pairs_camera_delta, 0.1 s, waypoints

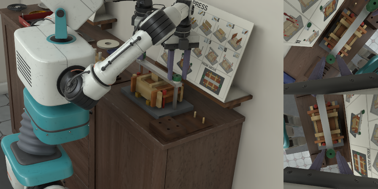R 131 -69 1758, -5 88 46, 97 -7 25, 45. L 0 -165 1929, -5 89 46, -19 45 -87, 45. Base. Camera 913, 5 -88 -46

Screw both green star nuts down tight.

R: position x=+0 y=+0 z=+0 rotation rx=+1.7 ry=-32.2 rz=-17.0 | L: position x=+0 y=+0 z=+0 rotation rx=+1.7 ry=-31.6 rz=-16.5 | base forward=+0 left=+0 turn_left=+0.0
